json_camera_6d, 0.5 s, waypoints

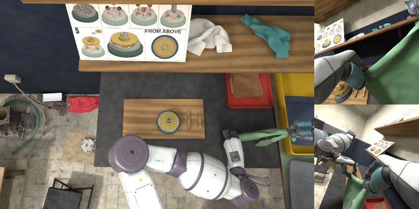R 526 114 855, -45 21 87, -81 -50 -30, 0, tips 21 50 152, 30 68 154, 6 67 153. L 327 150 995, 14 -25 96, 31 93 20, 0, tips 23 -52 150, 30 -70 153, 6 -67 152. Base. Camera 1209, 0 -26 -97
{"right": {"position": [0.526, 0.114, 0.855], "rotation": [-0.371, 0.843, -0.389, -0.815, -0.496, -0.299], "gripper": 0.000, "thumb": [0.021, 0.050, 0.152], "index": [0.030, 0.068, 0.154], "middle": [0.006, 0.067, 0.153]}, "left": {"position": [0.327, 0.150, 0.995], "rotation": [0.942, -0.265, -0.208, 0.305, 0.931, 0.198], "gripper": 0.000, "thumb": [0.023, -0.052, 0.150], "index": [0.030, -0.070, 0.153], "middle": [0.006, -0.067, 0.152]}, "base": [0.000, 0.000, 0.000]}

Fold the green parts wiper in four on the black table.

{"right": {"position": [0.546, 0.153, 0.864], "rotation": [-0.414, 0.802, -0.430, -0.803, -0.544, -0.242], "gripper": 0.000, "thumb": [0.022, 0.057, 0.150], "index": [0.030, 0.063, 0.152], "middle": [0.006, 0.065, 0.153]}, "left": {"position": [0.323, 0.180, 0.970], "rotation": [0.966, -0.243, -0.085, 0.236, 0.968, -0.087], "gripper": 0.000, "thumb": [0.024, -0.063, 0.146], "index": [0.030, -0.059, 0.149], "middle": [0.006, -0.065, 0.151]}, "base": [0.000, 0.000, 0.000]}
